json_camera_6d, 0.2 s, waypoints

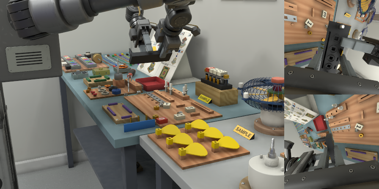R 72 -153 1227, -19 49 85, 23 86 -45, 16. L 21 -147 1240, 24 86 -45, 19 -49 -85, 50. Base. Camera 1274, -3 -96 -28
{"right": {"position": [0.072, -0.153, 1.227], "rotation": [0.954, -0.114, 0.278, 0.234, 0.863, -0.448], "gripper": 0.016}, "left": {"position": [0.021, -0.147, 1.240], "rotation": [0.952, -0.117, 0.283, 0.192, -0.494, -0.848], "gripper": 0.050}, "base": [0.000, 0.000, 0.000]}

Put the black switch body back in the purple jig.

{"right": {"position": [0.072, -0.153, 1.226], "rotation": [0.954, -0.112, 0.278, 0.232, 0.864, -0.447], "gripper": 0.031}, "left": {"position": [0.021, -0.146, 1.240], "rotation": [0.952, -0.117, 0.283, 0.192, -0.492, -0.849], "gripper": 0.040}, "base": [0.000, 0.000, 0.000]}
